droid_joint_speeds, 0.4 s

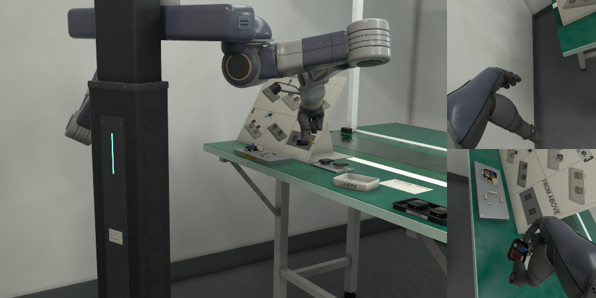R joints 81 100 -105 129 72 -38 28, 381 -215 85, 0 -1 -100, 87 49 -1, 24, tips 16 20 107, 17 72 108, 6 45 62, -10 43 56, -22 42 51. L joints 85 46 -42 115 56 -105 -7, 376 419 140, 0 0 -100, -100 0 0, 96, tips 15 12 123, 21 -106 124, 4 -106 125, -13 -107 122, -28 -104 102. Torso joints 456. Base. Camera -1082 -975 411, 79 57 -21, 58 -81 0

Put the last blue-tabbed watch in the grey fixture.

[-1.14, -0.42, 0.18, -0.01, -0.96, -1.45, 2.07, 0.90, 0.000, 0.000, 0.000, 0.000, 0.000, 0.000, 0.000, 0.000, 0.000, 0.000, 0.000, 0.000, 0.000, 0.000, 0.000, 0.00, 0.00, 0.00, 0.00, 0.00, 0.00, -0.01, 0.00, 0.000, 0.000, 0.000, 0.000, 0.000, 0.000, 0.000, 0.000, 0.000, 0.000, 0.000, 0.000, 0.000, 0.000, 0.000, 0.001, 0.000, 0.000, 0.000]
